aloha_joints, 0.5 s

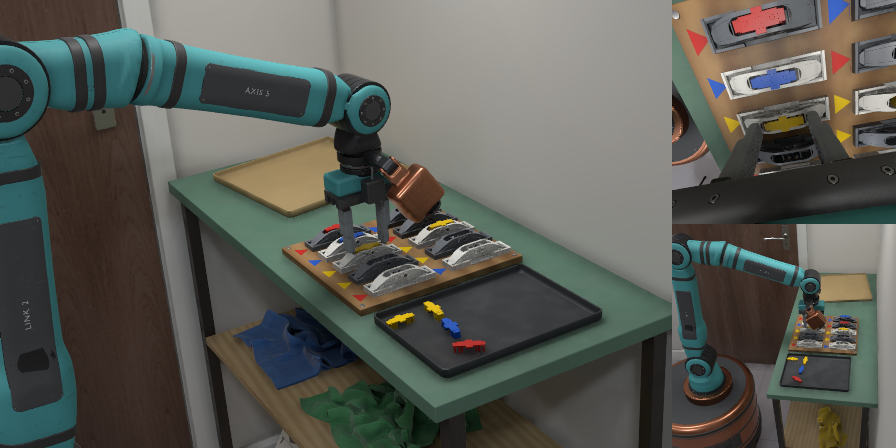R joints -8 -1 112 0 69 95, 623 84 52, 0 0 -100, 100 6 0, 52. Camera -30 -1305 761, 36 84 -40, 90 -43 -9
[-0.148, -0.010, 1.954, 0.003, 1.197, 1.653, 0.47]

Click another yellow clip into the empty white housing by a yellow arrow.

[-0.148, -0.007, 1.957, 0.003, 1.192, 1.653, 0.11]
